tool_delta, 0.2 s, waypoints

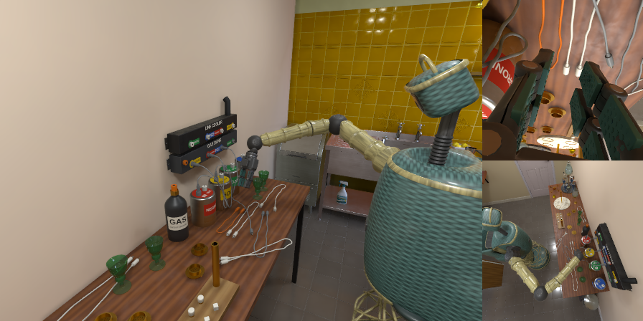R 19 610 1260, -25 88 -41, 83 -3 -56, 30. Base. Camera 804, 0 35 94, 100 -1 0

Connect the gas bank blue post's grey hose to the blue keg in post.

R484539545480492473500 B500500500
